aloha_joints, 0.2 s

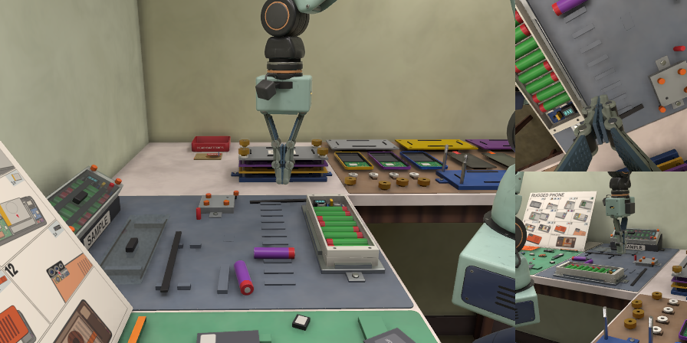R joints -30 14 -16 112 5 55 -108, 432 116 912, 0 0 -100, 87 50 -1, 0. Torso joints 251. Base. Camera -9 705 1146, 62 -72 -30, -76 -65 0
[-0.526, 0.238, -0.279, 1.963, 0.079, 0.956, -1.885, 0.00, 0.251, 0.000, 0.000, 0.000]

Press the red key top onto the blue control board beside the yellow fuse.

[-0.554, 0.339, -0.268, 1.808, 0.101, 1.008, -1.751, 0.00, 0.251, 0.000, 0.000, 0.000]
